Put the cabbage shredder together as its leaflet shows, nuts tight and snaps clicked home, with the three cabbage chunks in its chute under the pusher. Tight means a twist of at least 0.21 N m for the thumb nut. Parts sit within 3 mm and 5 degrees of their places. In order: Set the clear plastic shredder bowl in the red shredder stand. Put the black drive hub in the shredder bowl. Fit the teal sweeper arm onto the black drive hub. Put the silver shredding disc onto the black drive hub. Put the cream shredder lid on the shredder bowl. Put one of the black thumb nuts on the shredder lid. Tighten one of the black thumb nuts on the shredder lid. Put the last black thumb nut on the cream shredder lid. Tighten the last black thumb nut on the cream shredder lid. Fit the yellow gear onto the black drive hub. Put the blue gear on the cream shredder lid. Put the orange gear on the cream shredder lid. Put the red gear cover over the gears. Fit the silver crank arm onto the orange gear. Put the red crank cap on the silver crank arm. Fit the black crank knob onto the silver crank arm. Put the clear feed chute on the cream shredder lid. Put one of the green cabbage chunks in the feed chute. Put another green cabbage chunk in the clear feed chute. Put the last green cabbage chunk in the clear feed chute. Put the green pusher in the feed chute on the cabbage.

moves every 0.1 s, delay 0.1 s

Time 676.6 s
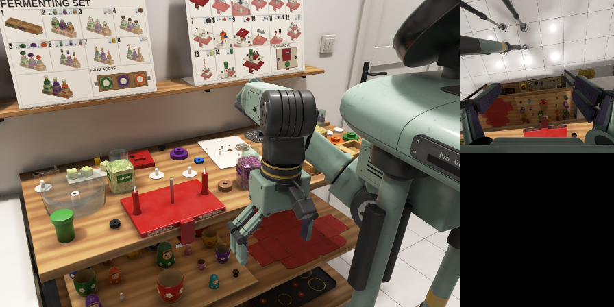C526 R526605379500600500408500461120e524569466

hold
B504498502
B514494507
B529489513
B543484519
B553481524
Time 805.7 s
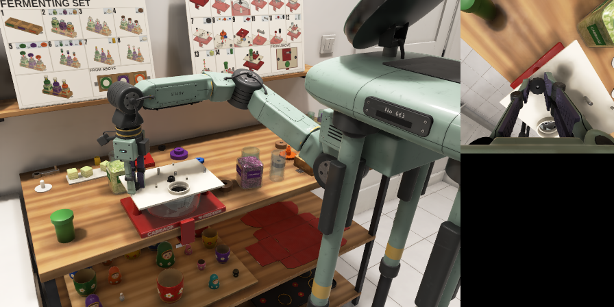C526 R443629468500600500518500598025e517575519

hold
R500500500500500500500
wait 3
R501498500500479500511
R501498500500457500500
R501499500500446500500
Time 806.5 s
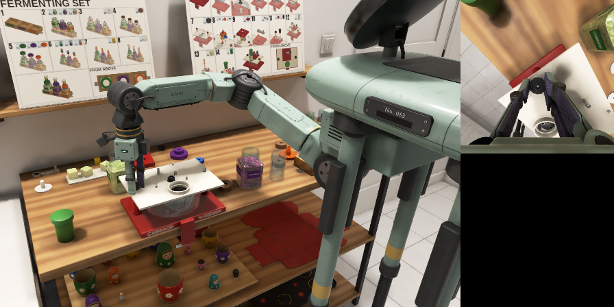C526 R443628468500600500491499600030e516577520

R500501500500446500500
R500501500500448500500
R500500500500447500500
R500500500500447499500
R500500500500446499500
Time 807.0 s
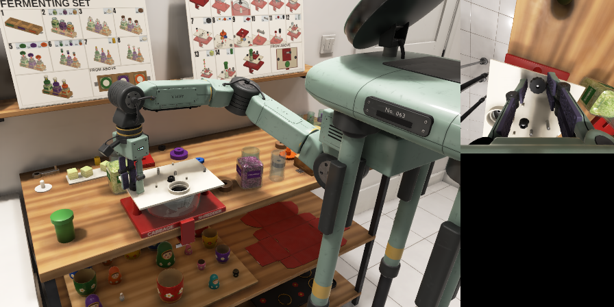C526 R443628468499600500419500558036e515581521

R500500500500447500500
R500500500500448500500
R500500500500447500500
R500500500500447500500
R500500500500446500500
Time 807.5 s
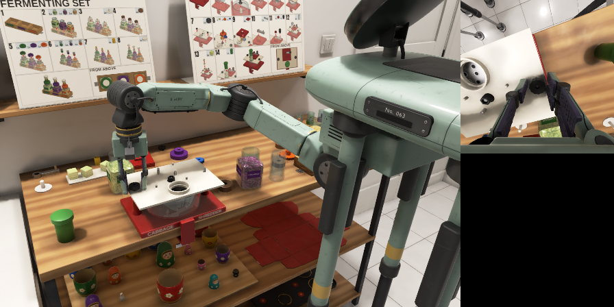C526 R443628468500600500405500468036e513586521

R500500500500447500500e502495500
R500500500500447500500
R500499500501447501500
R500501500500447500500
R499500500500447500500
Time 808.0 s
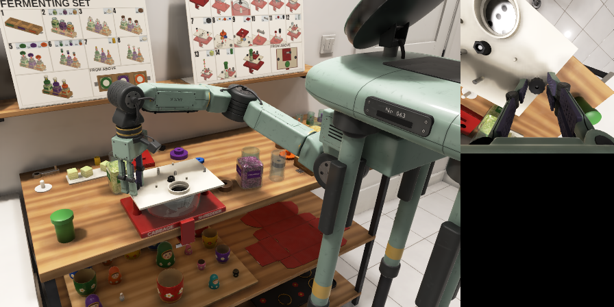C526 R443628468500600500471500404036e513587521

R500500500500447500500
R500500500500451500500
R500501500500468500500
hold
hold
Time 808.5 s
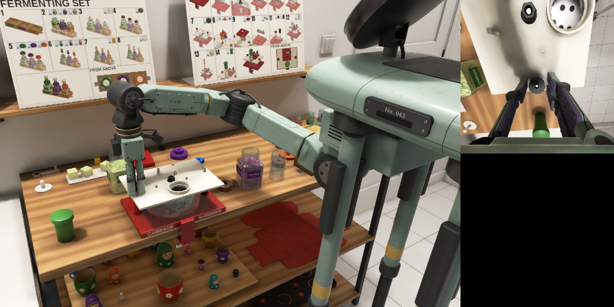C526 R443629468500600500545500411036e512590521

hold
R500500500500523500464
R500500500500546500500
R500499500500556500500
R500500500500557500500
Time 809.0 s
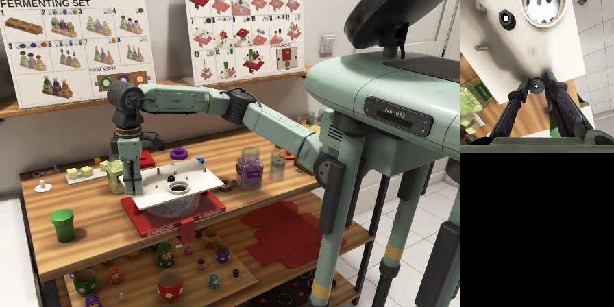C526 R443629468500600500496500400026e513588521

R500500499500557500500
R500500499500558500500
R500500499500559500500
R500499500500557500500
R500499500500557500500
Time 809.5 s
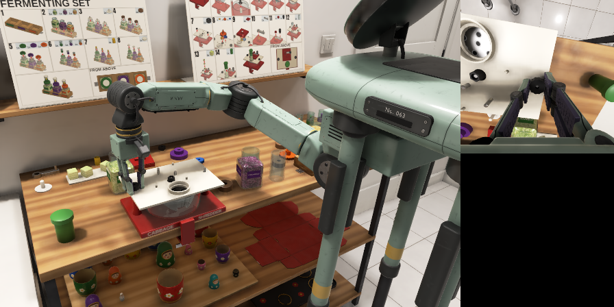C526 R443629468500600500417500444025e514584521

R501500500500557500500
R501500499500557500500
R501500499500559500500
R501499499500558500500
R501499499500557500500
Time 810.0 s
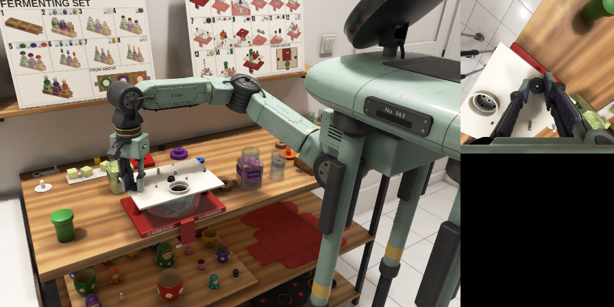C526 R443629468500600500413500550025e516578520

R501499499500558501500e502498501
R501499499500557501500
R501499499500558500500e501496499
R501500499500558500500e499502500
R501499499500558500500
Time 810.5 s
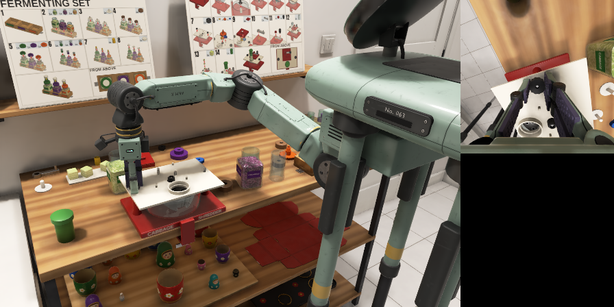C526 R443629468500600500488500599025e516576520

R501499499500558500500e501499500
R501499499500558500500e499503501
R501499499500557500500
R501499499499557500500e501497499
R501499499499557500500e500502501
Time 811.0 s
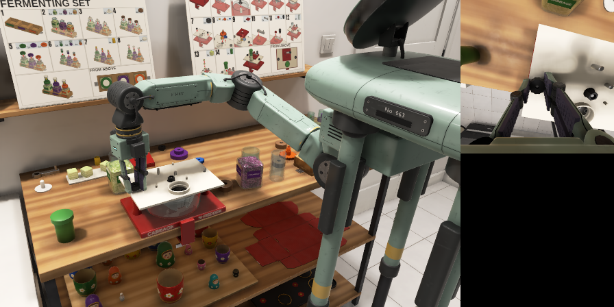C526 R443629468500600500578500562025e516576520

R501499499500558500500
R501499499500558500500e502494499
R501499499500557500500
R501499499500555500500
R501499499500535501500
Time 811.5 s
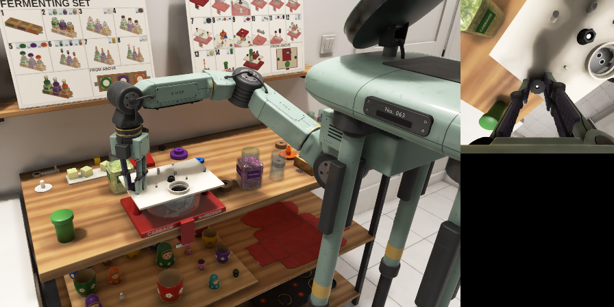C526 R443629468500600500590500457025e517573519

hold
R500499499500502500500
hold
hold
R500499499500477500511
R500499499500455500500
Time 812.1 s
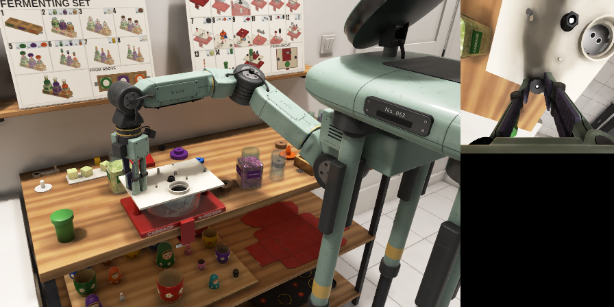C526 R443629468500600500584500445025e518572518

R501499499500445500500
R500500500500444500500
R500501500500444500500
R500501500500445500500
R500501500500444500500
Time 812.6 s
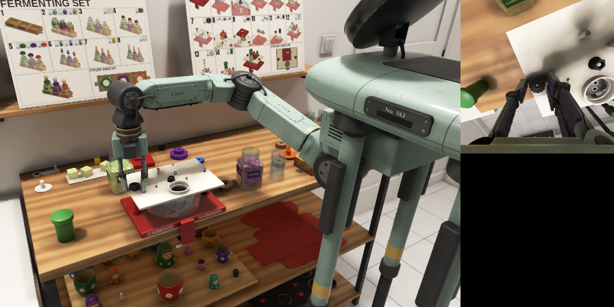C526 R443629467500600500592500539036e516579520

R500500500500444500500
R500500500500444500500
R500500500500444500500
R500500500500444500500
R500500501500445501500e497512502
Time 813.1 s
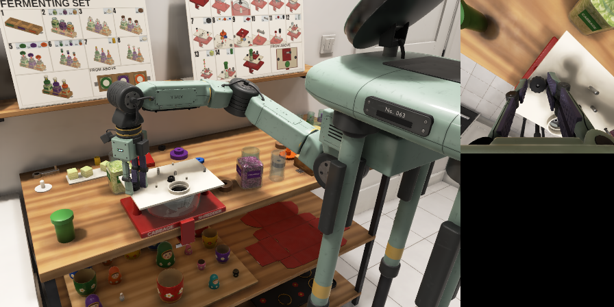C526 R443629467500600500518500598036e514584521

R500500500500444500500
R500501500500445500500
R500500500500444500500
R500500501500444500500e502497501
R500500500500445500500
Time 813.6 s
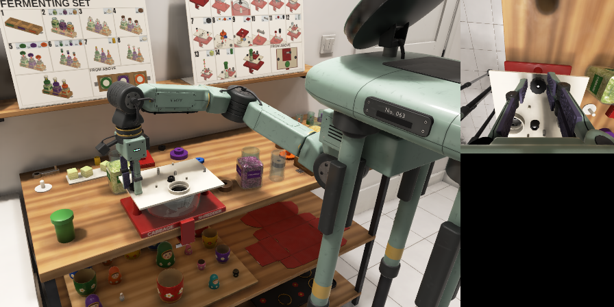C526 R443629468500600500434500575036e513588521

R500499500500445500500
R500500500500445500500
R500500500500445500500e502494500
R500500499500444500500
R500500500500445501500
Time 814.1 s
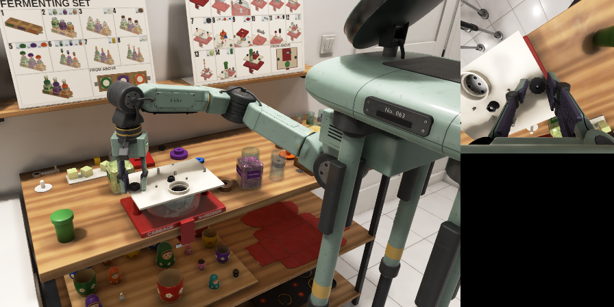C526 R443629468500600500401500486036e513587521

R500501500500444500500
R500500501500445500500e501497500
R500500500500444500500e502492499
R500500500500446500500
R500500500500445500500
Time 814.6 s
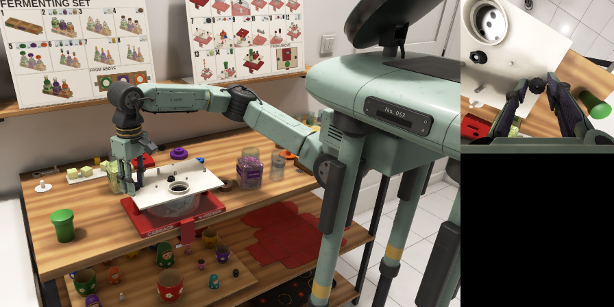C526 R443629468500600500456500410036e513586521

R500500500500448500500
R500500500500466501500
hold
R500500500501497500500
hold
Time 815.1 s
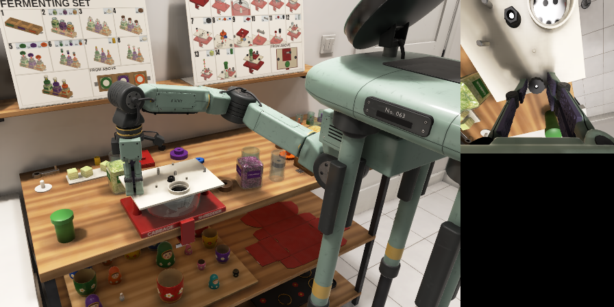C526 R443629468499600500524500403036e513589522

hold
R500500500500523500464
R500500500499544500500
R500500500499555500500
R500500500500556500500
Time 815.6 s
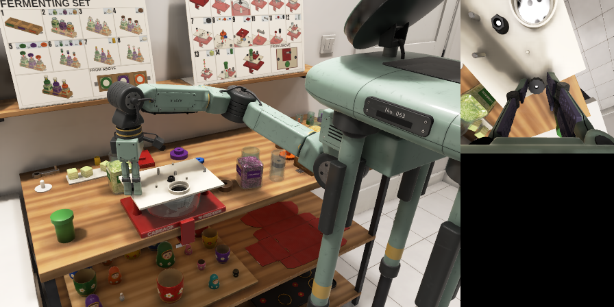C526 R443629467500600500495500400032e513587521

R500500499500555500500
R500500499500555500500
R500500499500554500500
R500500499500556500500
R500500499500556500500
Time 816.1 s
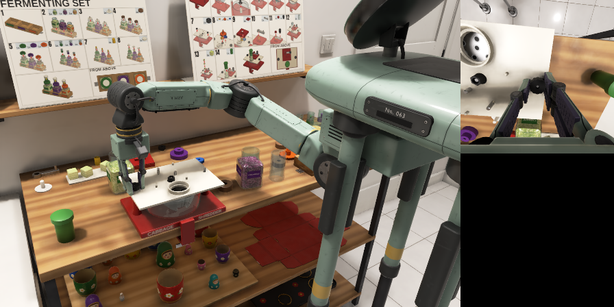C526 R443629468500600500409500458025e515582521

R500500499500555500500
R500500499500555501500
R500500500500556501500
R500500500500556501500e502495500
R500500500500555501500e500500501
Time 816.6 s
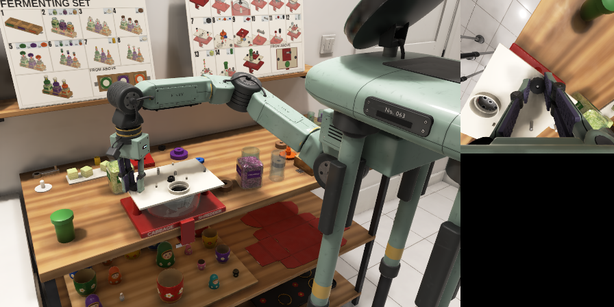C526 R443629468500600500415500552025e516577520

R500500500500556501500
R500500500500553500500e501497499
R500500500500541500500e499504501
R501500500500528500500
R501500500500520500500
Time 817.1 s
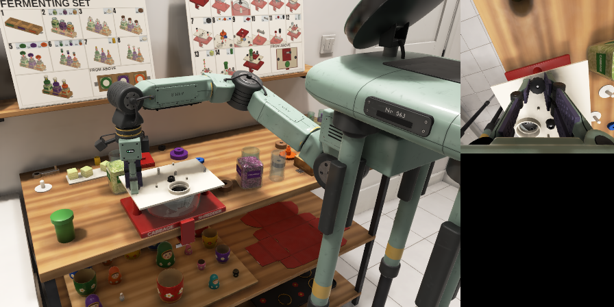C526 R443629468500600500479500598025e516577520

R501500500500518500500
R501500500500518500500
R500500500500498500500
hold
hold
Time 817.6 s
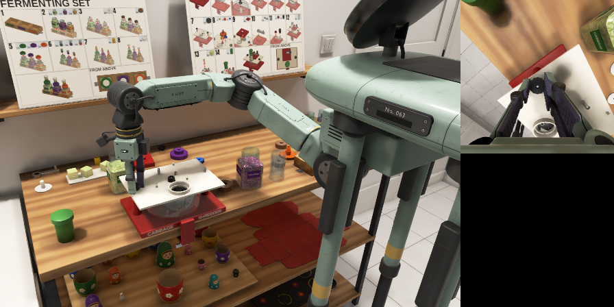C526 R443629468500600500504500600025e516576520

hold
hold
R500498500500515500500
R500498500500529500500e501498500
R500498500500524500500
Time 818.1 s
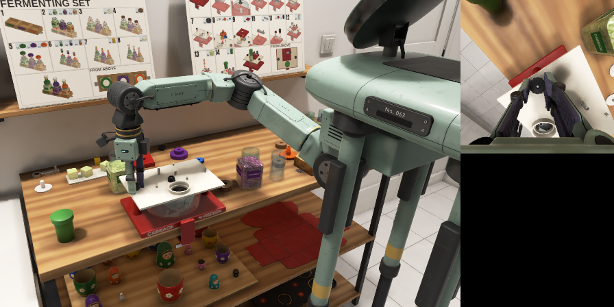C526 R443629468500600500513500599025e516576520

hold
hold
hold
R500498500500519500500
R500498500500535500500e499505501
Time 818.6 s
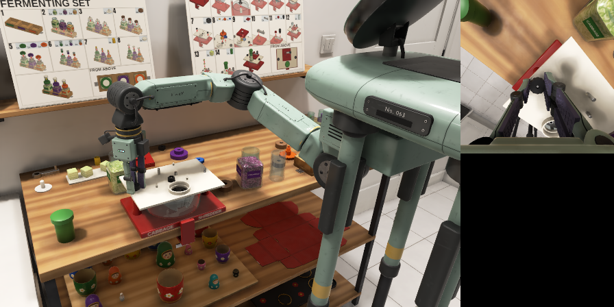C526 R443629468500600500529500596025e516576520

R500498500500528500500
R501498500500512500500
hold
hold
R501498500500507500500
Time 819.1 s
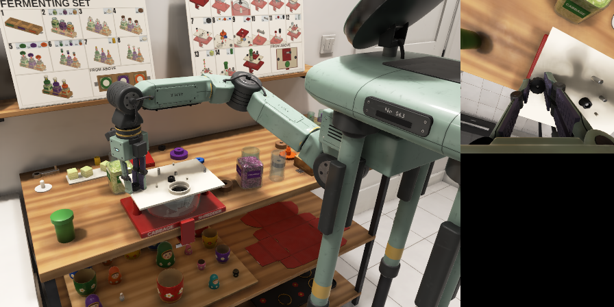C526 R443629468500600500557500582025e516577520

R500498500500513500500
R501498500500511500500
hold
R501498500500502500500
hold
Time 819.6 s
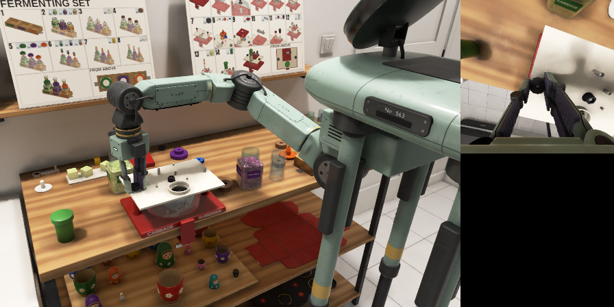C526 R443629468500600500567500574025e516576520

hold
R500500500500500500500
hold
hold
hold
R500500500500500500512
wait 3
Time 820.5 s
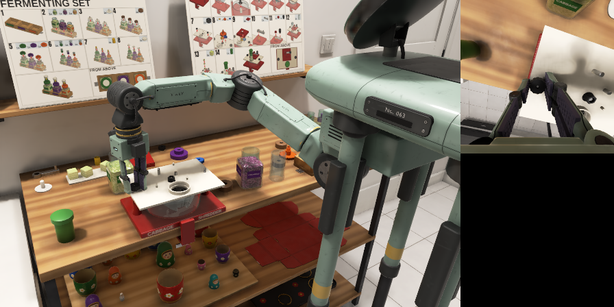C526 R443629468500600500567500574031e516576520

hold
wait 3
R500498500
hold
R500498500
hold
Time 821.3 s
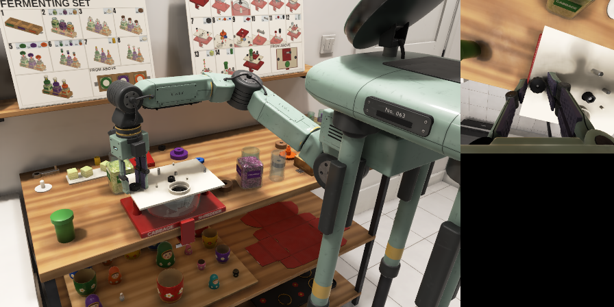C526 R443628468500600500567500574037e516576519

hold
R501489499
R501478500
R500473505500500501500
R500478515501499502500
R500488531503497505500e514500516
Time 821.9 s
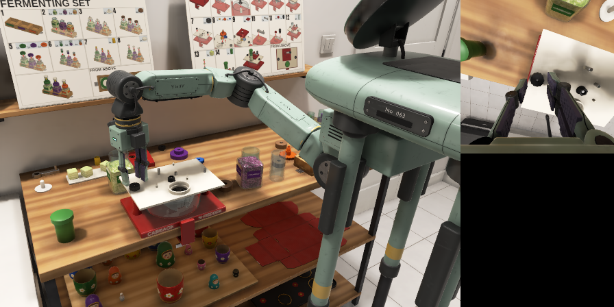C526 R443620469499600500567500574037e518572519

R501495545505496508500e519509527
R501503554506496509500e525511532
R501507556506495509500
R501511555506495509500
R501514554506495509500
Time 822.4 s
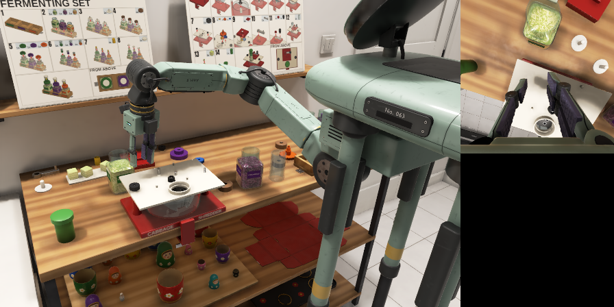C526 R444620493485598509561502579037e532576534

R501516554507495509500
R501517554507496508500
R500516553506496508500
R500518554506496508500
R499518553506496508500
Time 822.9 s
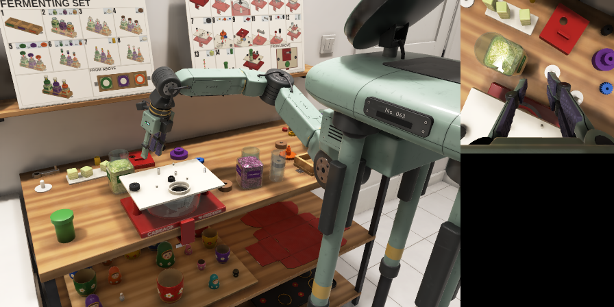C526 R445627518471594517555502584037e545580543

R498519553506497508500
R498518552506497507500
R498518554506497507500
R498516553505498507500
R498515555504498507500
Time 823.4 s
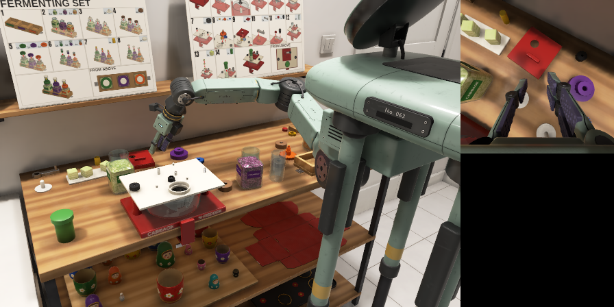C526 R444636545458587525549499587037e558589550

R498511554503499507500
R499509554502499506500
R501507549502500505500
R501505541501500504500
R501502523
